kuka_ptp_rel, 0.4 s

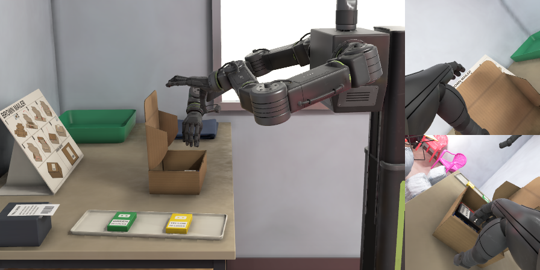R joints 66 58 -88 88 135 -44 -80, 508 -193 890, 6 29 -96, 20 94 29, 62, tips 12 2 105, 17 77 106, 3 77 105, -11 78 102, -23 76 91. L joints 74 29 -81 118 13 -64 72, 542 -47 1072, 50 -26 -83, -74 38 -56, 81, tips 13 31 89, 18 -110 90, 3 -111 91, -10 -111 88, -25 -103 72. Torso joints 747. Base. Camera 608 1762 1425, -6 -97 -25, -100 7 -2

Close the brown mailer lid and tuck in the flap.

R: PTP_REL {A1 -1.86, A2 -1.33, A3 -0.09, A4 -2.58, A5 1.27, A6 0.20, A7 -3.08}
R: GRIP(62.2)
L: PTP_REL {A1 0.00, A2 -0.07, A3 -0.01, A4 -0.10, A5 0.01, A6 0.02, A7 -0.02}
